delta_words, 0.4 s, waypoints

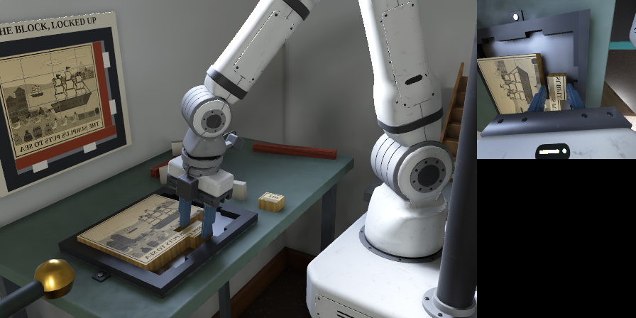R -94 423 747, -16 98 10, 81 19 -55, 40. Base. Camera 461, -1 37 93, 100 4 0

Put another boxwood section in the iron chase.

R left 11 up 1 away 8 tipaway 1 tipleft 2 B500500500
